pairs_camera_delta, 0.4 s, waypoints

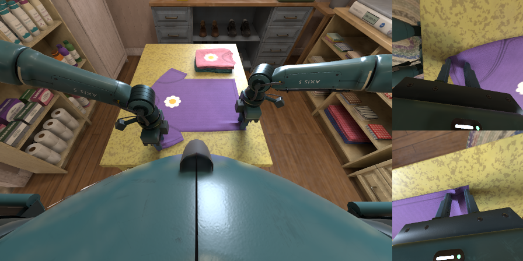R 183 -32 584, -1 55 83, 0 83 -55, 31. L -133 43 533, 0 56 83, 2 -83 56, 31. Base. Head 0 56. Camera 1281, 0 -56 -83

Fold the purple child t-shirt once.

R: position x=+0 y=+1 z=+2 grip=-5 | L: position x=+0 y=+1 z=+2 rotation rx=-0.5 ry=-0.4 rz=+0.3 grip=-4 | base forward=+0 left=+0 turn_left=+0.0
